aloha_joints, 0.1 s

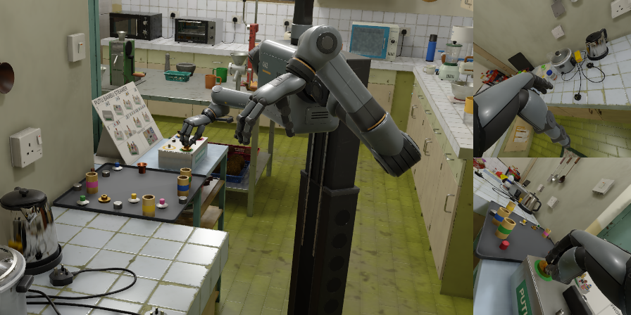R joints -43 17 49 109 104 -71 -78, 229 -519 107, 42 14 -89, 84 30 45, 4, tips 17 38 122, 25 59 125, 6 59 125, -14 42 56. L joints -14 63 55 131 81 -102 16, 378 475 457, 0 0 -100, -100 0 0, 96, tips 17 13 122, 29 -106 123, 6 -107 125, -18 -107 121. Torso joints 799. Base. Camera 878 1477 791, -38 -87 -33, -92 38 5
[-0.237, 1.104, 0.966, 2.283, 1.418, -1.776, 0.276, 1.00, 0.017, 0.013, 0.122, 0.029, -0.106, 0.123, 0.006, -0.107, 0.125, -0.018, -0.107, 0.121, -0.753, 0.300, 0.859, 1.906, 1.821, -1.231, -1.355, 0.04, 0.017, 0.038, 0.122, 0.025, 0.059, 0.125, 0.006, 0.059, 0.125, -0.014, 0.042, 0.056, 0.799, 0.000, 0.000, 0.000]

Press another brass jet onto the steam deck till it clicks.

[-0.231, 1.118, 0.957, 2.282, 1.419, -1.774, 0.288, 1.00, 0.017, 0.013, 0.122, 0.029, -0.106, 0.123, 0.006, -0.107, 0.125, -0.018, -0.107, 0.121, -0.735, 0.303, 0.832, 1.869, 1.795, -1.226, -1.368, 0.00, 0.021, 0.066, 0.108, 0.023, 0.040, 0.117, 0.006, 0.041, 0.116, -0.013, 0.042, 0.057, 0.798, 0.000, 0.000, 0.000]
